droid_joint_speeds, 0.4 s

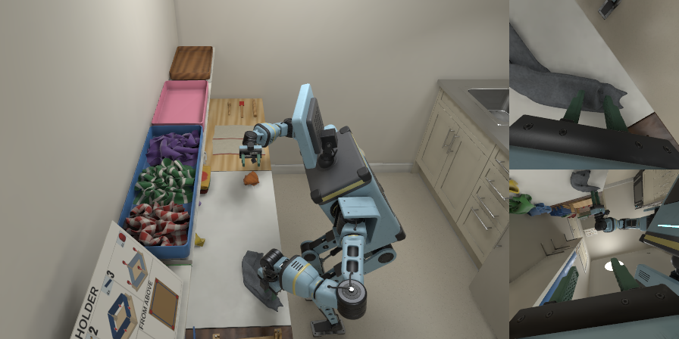R joints 88 69 -52 116 164 -48 102, 450 -164 271, 1 100 1, -100 1 0, 60. L joints 122 81 -99 126 85 -82 -98, 392 381 31, -1 -1 -100, -60 80 0, 35. Torso joints 316. Base. Camera 518 1239 1348, -5 -78 -62, -100 5 2

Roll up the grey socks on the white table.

[0.00, 0.00, 0.00, 0.00, 0.00, 0.00, 0.00, 0.46, 0.05, 0.07, 0.06, 0.03, 0.07, -0.09, 0.01, 0.59, 0.000, 0.000, 0.000, 0.000]
